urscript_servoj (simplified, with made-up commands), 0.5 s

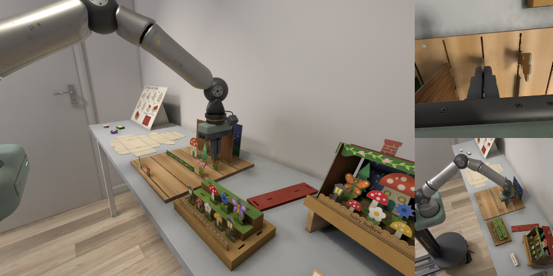R joints -7 56 -29 80 32 52 59, 643 -115 53, 0 0 -100, -100 0 0, 2. Torso joints 554. Base. Camera 251 -586 315, 58 76 -30, 80 -61 -1
servoj([-0.1235, 0.9825, -0.5112, 1.4038, 0.5521, 0.9010, 1.0257])
rq_move(251)
set_torso([0.554])
set_base([0.000, 0.000, 0.0000])

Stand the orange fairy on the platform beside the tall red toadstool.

servoj([-0.1257, 0.8566, -0.5700, 1.5111, 0.5364, 0.9352, 0.9583])
rq_move(255)
